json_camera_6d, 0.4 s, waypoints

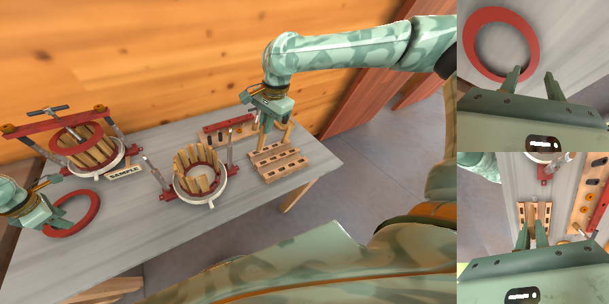R 118 -78 496, 1 62 78, -60 -62 50, 11. L -539 220 499, 0 63 77, 81 45 -37, 50. Base. Camera 1390, 0 -63 -78
{"right": {"position": [0.118, -0.078, 0.496], "rotation": [-0.800, 0.474, -0.369, -0.600, -0.624, 0.500], "gripper": 0.011}, "left": {"position": [-0.539, 0.220, 0.499], "rotation": [0.584, -0.627, 0.516, 0.812, 0.455, -0.367], "gripper": 0.050}, "base": [0.000, 0.000, 0.000]}

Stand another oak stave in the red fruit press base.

{"right": {"position": [-0.009, -0.053, 0.424], "rotation": [-0.661, 0.584, -0.471, -0.751, -0.515, 0.414], "gripper": 0.000}, "left": {"position": [-0.539, 0.221, 0.500], "rotation": [0.584, -0.627, 0.515, 0.812, 0.454, -0.367], "gripper": 0.050}, "base": [0.000, 0.000, 0.000]}
